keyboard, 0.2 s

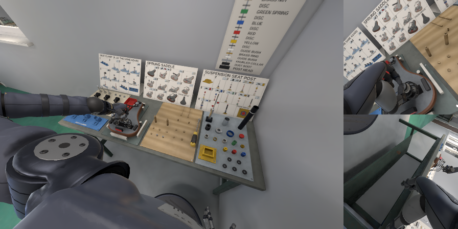R 233 746 -11, 52 30 80, -86 22 47, 96, tips 15 -12 123, 21 106 124, 4 106 125, -13 107 122, -28 104 102. L -277 527 435, 0 100 0, -30 0 -95, 0, tips 18 -37 105, 19 -55 108, 7 -44 63, -10 -41 57, -22 -41 52. Head 32 49. Camera 1449, 0 75 66, 100 0 0

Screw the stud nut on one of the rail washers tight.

L> thumb -1 7 2 index -2 -8 4 little 0 1 0
